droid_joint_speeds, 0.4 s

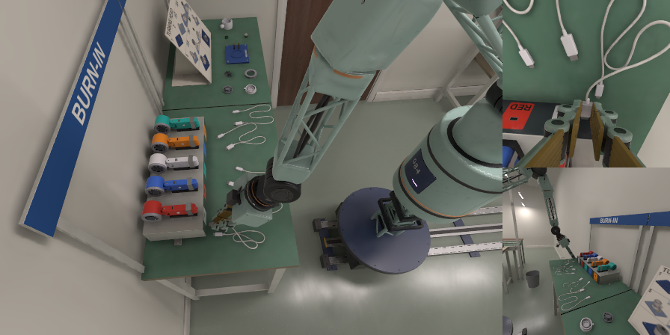R joints -13 49 120 26 -22 -9, 848 127 70, 53 -5 -85, 9 100 0, 15. Torso joints 193. Base. Camera 762 434 892, -4 -52 -85, -100 8 -1

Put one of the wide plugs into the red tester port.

[0.37, -0.02, 0.11, -0.79, -0.06, 0.28, 1.00, 0.000, 0.000, 0.000, 0.000]
